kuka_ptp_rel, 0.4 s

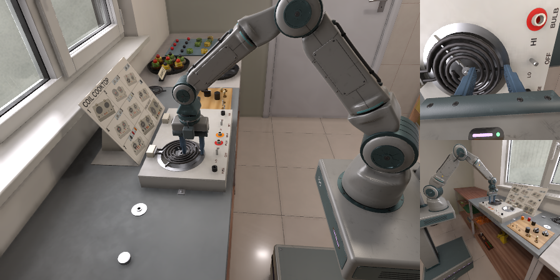R joints 25 37 14 97 -12 47 -95, 576 -141 79, 0 0 -100, -100 2 0, 49. Torso joints 483. Base. Camera 422 572 668, 11 -79 -60, -99 -10 -4

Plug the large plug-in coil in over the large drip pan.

PTP_REL {A1 0.21, A2 -0.16, A3 0.05, A4 0.49, A5 0.05, A6 -0.31, A7 -0.13}
GRIP(64.4)
SET_base({forward 0.3, left 0.0, turn_left 0.02})
